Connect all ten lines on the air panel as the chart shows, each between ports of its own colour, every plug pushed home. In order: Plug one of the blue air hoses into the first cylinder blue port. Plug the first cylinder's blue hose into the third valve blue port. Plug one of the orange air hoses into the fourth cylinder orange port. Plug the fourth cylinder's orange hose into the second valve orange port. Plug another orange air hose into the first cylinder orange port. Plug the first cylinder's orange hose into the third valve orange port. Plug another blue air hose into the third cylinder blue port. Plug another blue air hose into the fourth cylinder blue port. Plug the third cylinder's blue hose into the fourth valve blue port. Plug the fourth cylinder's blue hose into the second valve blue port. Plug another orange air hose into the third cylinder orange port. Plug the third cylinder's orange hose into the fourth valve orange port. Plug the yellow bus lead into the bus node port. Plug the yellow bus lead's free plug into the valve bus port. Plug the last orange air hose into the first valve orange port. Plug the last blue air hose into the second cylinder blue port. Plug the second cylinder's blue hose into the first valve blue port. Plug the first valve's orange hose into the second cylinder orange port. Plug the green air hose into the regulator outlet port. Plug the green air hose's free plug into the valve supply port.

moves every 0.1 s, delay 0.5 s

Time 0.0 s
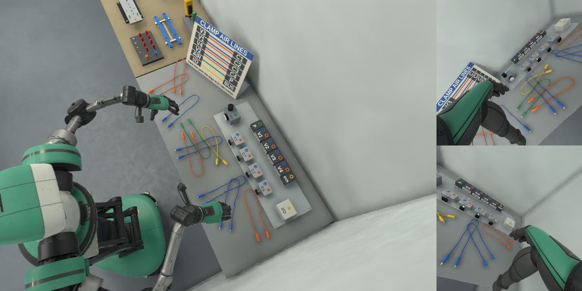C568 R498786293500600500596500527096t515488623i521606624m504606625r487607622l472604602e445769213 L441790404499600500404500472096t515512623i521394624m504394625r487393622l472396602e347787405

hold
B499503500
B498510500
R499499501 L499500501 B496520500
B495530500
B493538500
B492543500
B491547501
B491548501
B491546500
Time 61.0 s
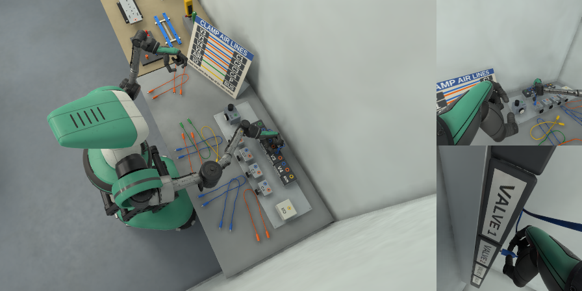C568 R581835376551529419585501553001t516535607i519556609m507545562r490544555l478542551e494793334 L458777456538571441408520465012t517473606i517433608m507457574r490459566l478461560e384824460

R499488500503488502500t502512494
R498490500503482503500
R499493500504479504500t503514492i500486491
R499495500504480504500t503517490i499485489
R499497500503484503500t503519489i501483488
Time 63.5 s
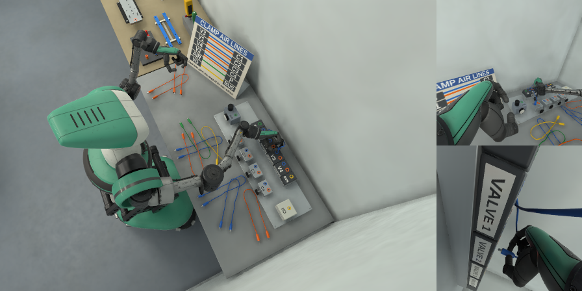C568 R581833376553529420583498555001t516535607i519556609m507545562r490543556l478541551e496793330 L458777457538571441408520465012t517473606i517433608m507457574r490459566l478461560e384824460

Ri498489493m500500501
hold
hold
hold
R500499499500500499500
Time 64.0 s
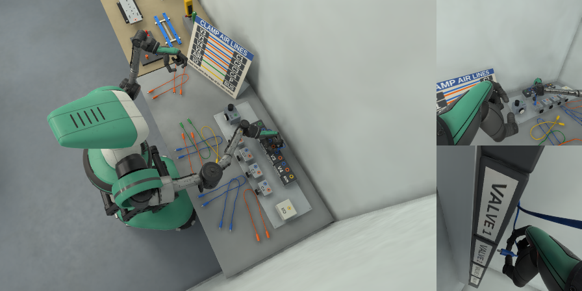C568 R581833376552529419585497553001t516535607i523555609m507545562r490543555l478542550e494793333 L458777456538571441408520465012t517473606i517433608m507457574r490459566l478461560e384824460

R500499498500500496500
R500500497501501493500
R500500497501501491500
R501500497501501491500
R500499498500500494500
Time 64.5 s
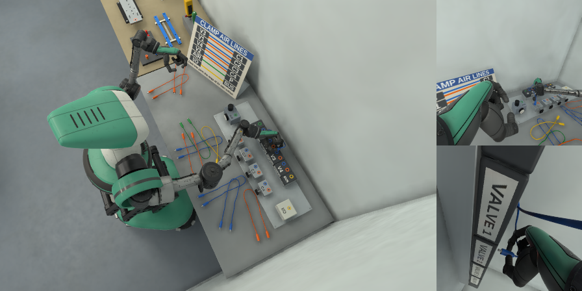C568 R581833376552529419585497553001t516535607i521555609m507545563r490543555l478542551e494793333 L458777457538571441408520465012t517473606i517433608m507457574r490459566l478461560e384824460

R500500499500500497500
R500501500
R500503500
R499504501
R498504502
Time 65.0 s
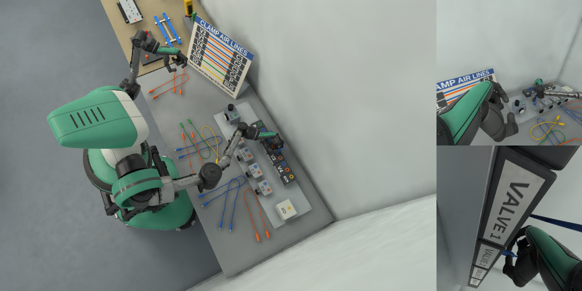C568 R582833375554523419584486552001t516535607i521555609m507545563r490543555l478542551e494795333 L458777457538571441408520465012t517473606i517433608m507457574r490459566l478461560e384824460

R498503502502499501500
R499503501504499503500t503513493i500487492
R500504500506499504500t503516491i500485490
R500504500506499504500t504518489i502483488
R501504499504499503500t505520488i504481486
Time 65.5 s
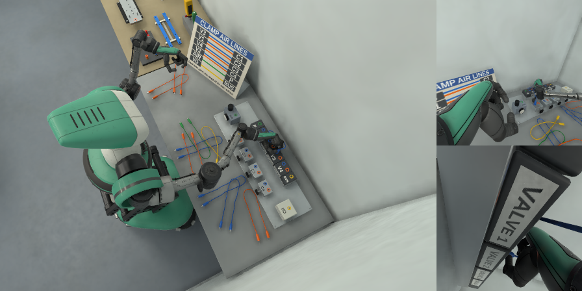C568 R581834375554522419584484552001t516535607i521555609m507545563r490543555l478542551e493796334 L458777456538571441408520465012t517473606i517433608m507457574r490459566l478461560e384824460

R500506500t506522486i505479484
R500500500500500500500t506524484i505478482
hold
hold
R501499501
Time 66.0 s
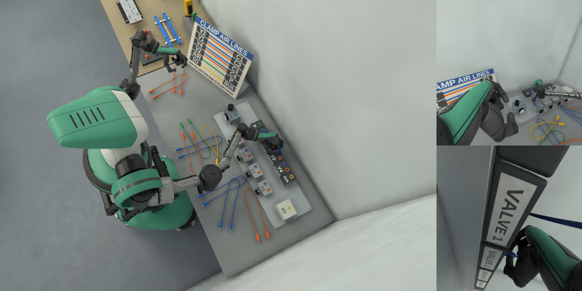C568 R581836375555531422584484552001t514535607i519556609m507545563r490543555l478542551e494796331 L458777456538571441408520465012t517473606i517433608m507457574r490459566l478461560e384824460

hold
hold
hold
R500499500
R499500499501500500500
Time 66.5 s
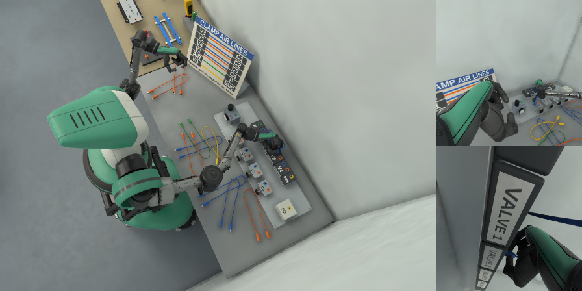C568 R581836375555531422584485553001t515535607i519556609m507545563r490543555l478542551e495795330 L458777456538571441408520465012t517473606i517433608m507457574r490459566l478461560e384824460

R499501499
R499503500
R500505500
R500507500
R500509500
R500510500
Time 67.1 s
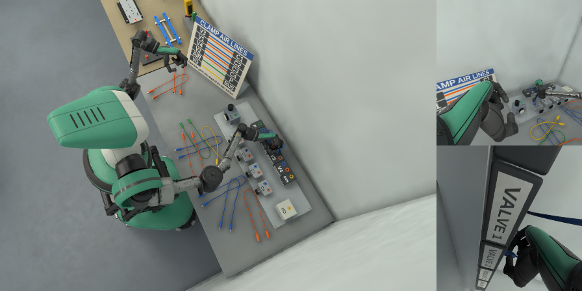C568 R581836375555532423584484553001t515535607i519556609m507545563r490543555l478542551e495795330 L458777456538571441408520465012t517473606i517433608m507457574r490459566l478461560e384824460

R500511500
R500510500
R500511500
R500513500
R502501500500500500500
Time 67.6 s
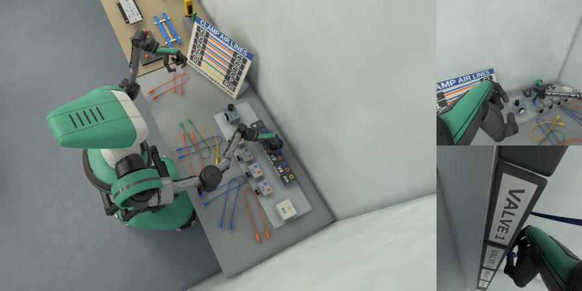C568 R581837375555532423584484552000t514536606i519556610m507545563r490543555l478542551e494796330 L458777456538571441408520465012t517473606i517433608m507457574r490459566l478461560e384824460

R501501499500500501500
hold
hold
hold
hold
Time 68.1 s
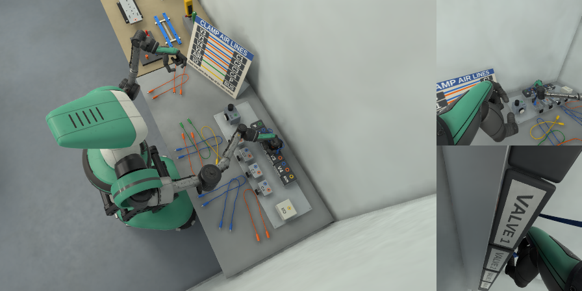C568 R581838375555532423584483552000t512536606i518556610m507545563r490543555l478542551e493797331 L457777456538571441408520465012t517473606i517433608m507457574r490459566l478461560e384824460

R501500500
hold
hold
hold
R500500500
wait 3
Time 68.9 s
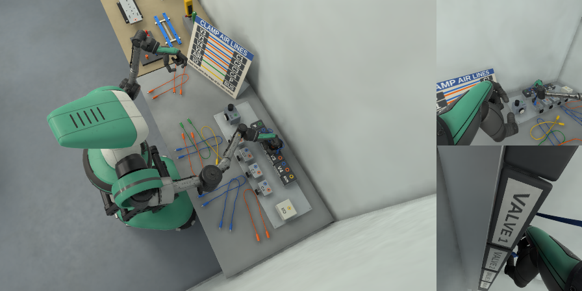C568 R581838375555532423584484552000t513536606i519556610m507545563r490543555l478542551e494797331 L458777456538571441408520465012t517473606i517433608m507457574r490459566l478461560e384824460

hold
Rt507521487i505479484r500500501l501499501 L498506502500499501500
Rt505512493i502490491m500499504r500499502l501498503 L496513505501498502500
R500499499t504499500i500504497m500498508r500498505l501498506 L493525510502497503500e479509490
R499496499t503492500i499510498m499499511r500497508 L490536514502496504500e467511486
R498489499499498500500t503491501i499511499m500498505l500499503 L486547518503494505500
R497483499499495500500t502492502m500500503r500499505l500500502 L483553521503493506500
R495476497500490500500t501498500i500502500m500500501l500500502 L483556522503493507500
R491473496501484501500 L483557522503493508500
R487469494502480502500l500500501 L483557521503493508500
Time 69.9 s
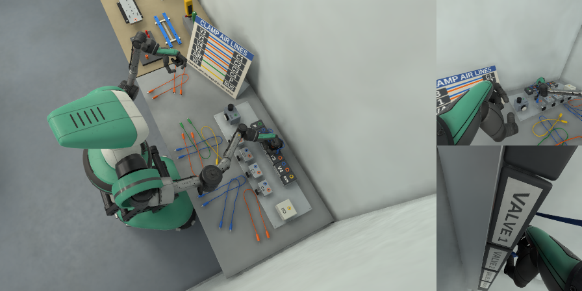C568 R581838375555532423584484552000t514535606i518557608m507544567r490542558l479540554e494796330 L456782459538573443409518463012t517473606i517433608m507457574r490459566l478461560e380826457

R483468492504479505500i500499501 L482557522503493508500
R479468489508483509500l500499501e501477445 L483557522503493508500
R476470486512489514500 L484556521503493507500
R473472483516495519500 L487552517503494506500
R470474481518499523500 L490547513502496505500
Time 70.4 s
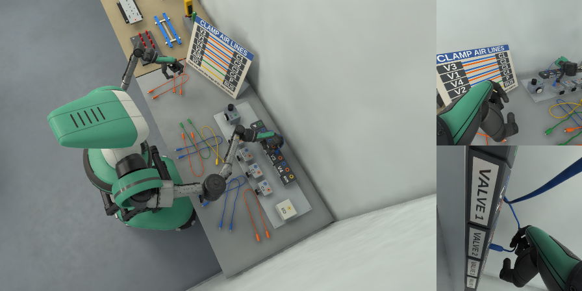C568 R579828375565532431575484564013t518527607i518567607m506543574r490540566l478540558e498792317 L448810470536579450412510453012t517473606i517433608m507457574r490459566l478461560e365834443

R469476479520501524500 L495537508501498503500
R469476478520502524500 L497529504
R470476477521502524500 L499518501501499501500
R470475477521502523500 L500511500
R470475477522502523500
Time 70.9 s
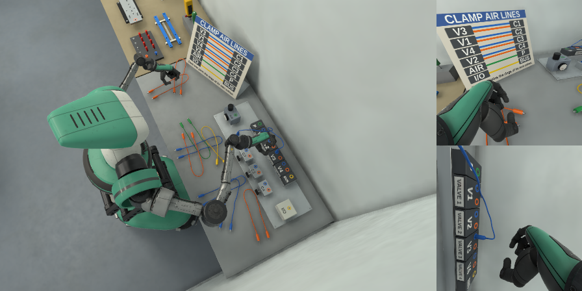C568 R567813370572555457560483579012t518527606i518566608m506543574r490540566l478539560e498782289 L439840481531585458417502444012t517473606i517433608m507457574r490459566l478461560e356837430

R470476477523501522500e473487464
R470476477523501522500e469487463
R470476477524502521500
R470477477525502521500 L500500500
R470477477525501520500
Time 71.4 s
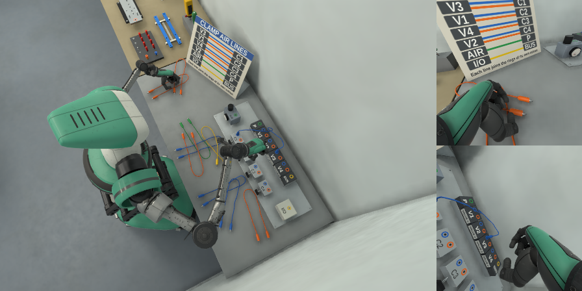C568 R550802360541589483568482571012t518527606i518566608m506543574r490540566l478539560e490776270 L438854483529587459419500442012t517473606i517433608m507457574r490459566l478461560e354838426

R469478477525501520500
R470479477525501519500
R473480480524501516500
R477483483521501514500
R484488488515501510500
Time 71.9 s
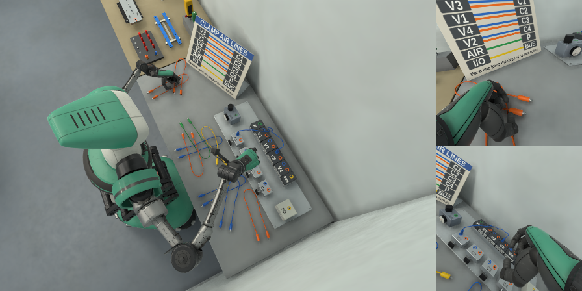C568 R533790350507597523576480562012t518527606i518566608m506543574r490540566l478539560e473771251 L438854483529587459419500442012t517473606i517433608m507457574r490459566l478461560e354838426

R491493492510500507500
R496497496
hold
hold
hold
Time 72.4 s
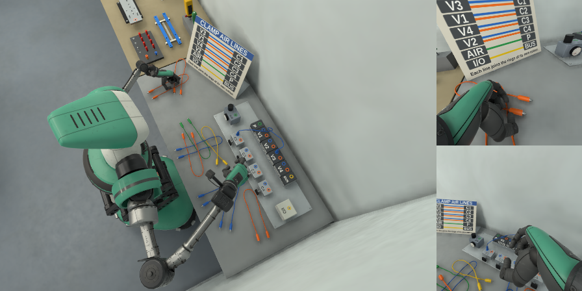C568 R517779341481578560583480552012t518527606i518566608m506543574r490540566l478539560e450767239 L438854483529587459419500442012t517473606i517433608m507457574r490459566l478461560e354838426

L500500499
L501501497
L502501496500500499500
L502501496
L502502496
L502502496500499500500
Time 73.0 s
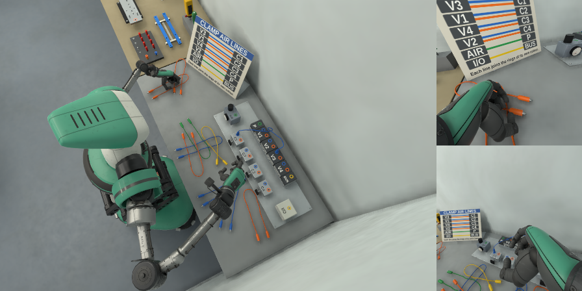C568 R514777339477571567584480550012t518527606i518566608m506543574r490540566l478539560e445767238 L438854483529587459419500442012t517473606i517433608m507457574r490459566l478461560e354838426

L502503497
L501504498
L500505499
L500505500
L500506500
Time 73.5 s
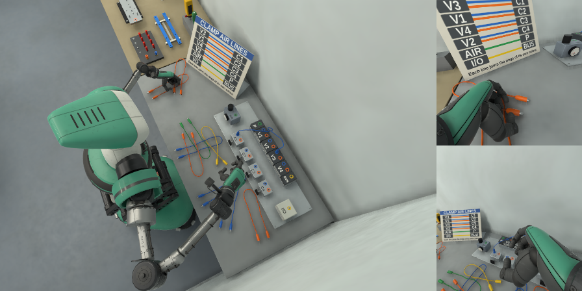C568 R514777339477571567584480550012t518527606i518566608m506543574r490540566l478539560e445767238 L439855481529587459419500442012t517473606i517433608m507457574r490459566l478461560e354838424

L500506500
L500506500
L500505500
L499505500
L500500500
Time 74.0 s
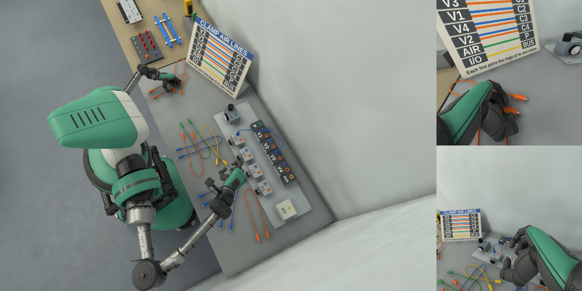C568 R514777339477571567584480550012t518527606i518566608m506543574r490540566l478539560e445767238 L439857480530587460419500441012t517473606i517433608m507457574r490459566l478461560e354839423

L500499500r500500501
hold
Lr499501500
hold
hold
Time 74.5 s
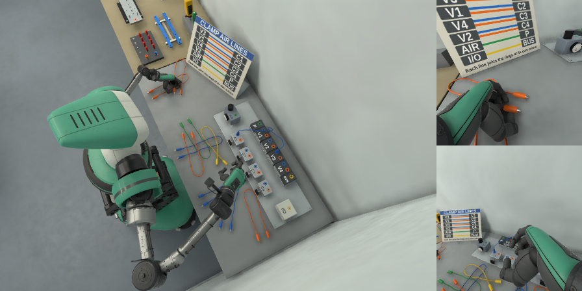C568 R514777338477571567584480550012t518527606i518566608m506543574r490540566l478539560e445767238 L439860480530587460419501441012t517473606i517433608m507457574r490459566l478461560e354839422

hold
Lt500498500i500502500
Lt501495500i501505500r501499500
hold
Lt500497500i500505500
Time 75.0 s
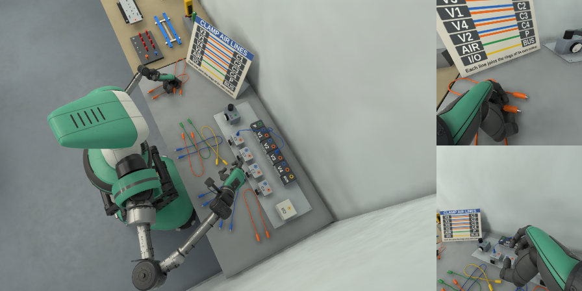C568 R514777339477571567584480550012t518527606i518566608m506543574r490540566l478539560e445767238 L439859480530587460419500441012t517473606i517433608m507457574r490460566l478461560e354839422

Li501505500
Lt500498500i500503500
L499501500t500495497i501507496m500500499r500500499l501499499
Lt502485492i503515491m500500497r500500497l501499497
L500501500t503479487i505520486
